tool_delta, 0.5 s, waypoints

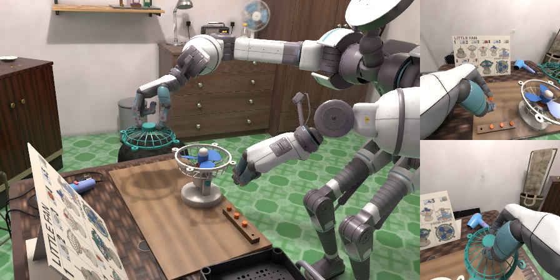R -168 409 1035, -3 82 -58, -100 0 6, 23, tips 21 28 153, 22 87 155, 9 55 81. L 108 433 761, -32 85 42, 81 1 59, 0, tips 22 -44 153, 24 -74 155, 9 -55 83. Base. Camera 1338, 2 40 91, 100 -5 0

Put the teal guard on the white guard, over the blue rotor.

R578396479499499502485t501509498i501489498m500500498 L524495479502506496499t500496499i501505499m500500500 B500500500
